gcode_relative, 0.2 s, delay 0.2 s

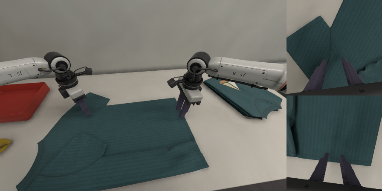R 489 -182 859, 0 0 -100, 99 12 0, 35. L 501 294 853, -1 0 -100, -72 -69 1, 46. Base. Head 0 45. Camera 151 0 1306, 71 0 -71, 0 -100 0

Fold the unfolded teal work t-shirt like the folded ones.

T1 G91 G1 X27.0 Y4.5 Z-5.6 A0.0 B-0.3 C0.6 S34.6
T2 G91 G1 X32.8 Y11.4 Z-4.3 A-0.1 B-0.2 C-6.3 S40.0
